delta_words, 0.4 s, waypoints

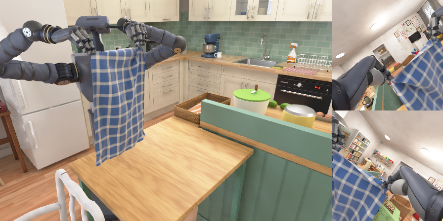R -274 118 833, 67 74 -10, 72 -67 -17, 0, tips 15 51 123, 25 46 124, 2 52 127, -12 47 122, -27 49 109. L -132 117 1052, 31 74 -59, -40 67 63, 0, tips 9 -51 121, 20 -41 122, 4 -56 128, -13 -47 121, -28 -49 109. Base. Camera 679, -1 40 92, 100 2 0

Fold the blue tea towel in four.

R right 0t503522489i494490495m503490494r500500500l499501500 L right 0t509479490i499509495m500514493r500500500l500499500 B500500500
